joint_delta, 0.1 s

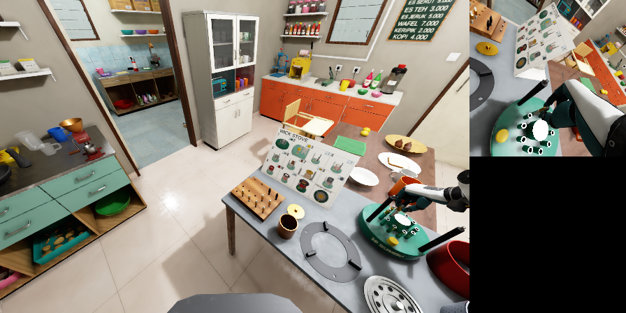R joints 17 69 63 89 -68 -45, 412 -657 191, 0 0 -100, 96 27 0, 0, tips 16 37 124, 16 58 125, 6 45 63, -10 43 56, -22 42 51. Torso joints 413. Base. Head -1 39. Camera 80 -9 727, 77 -1 -64, -2 -100 0

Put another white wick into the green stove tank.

R488489499492519495499t501511497i502490496m500500500r500500500l501500500 B500500500
